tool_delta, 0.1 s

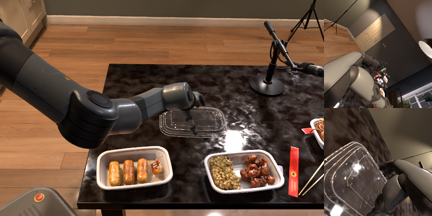R 132 695 790, 42 91 2, 6 -5 100, 96, tips 16 -23 117, 30 117 118, 6 111 122, -18 108 121. L -241 139 1154, 67 1 -74, -74 -10 -67, 96, tips 17 13 122, 29 -106 124, 6 -107 125, -18 -107 121. Camera 763, 2 64 77, 100 -2 0

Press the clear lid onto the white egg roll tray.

R513474474498501498500t501510504i499488505m500498501r500500499 L500501500500500500500
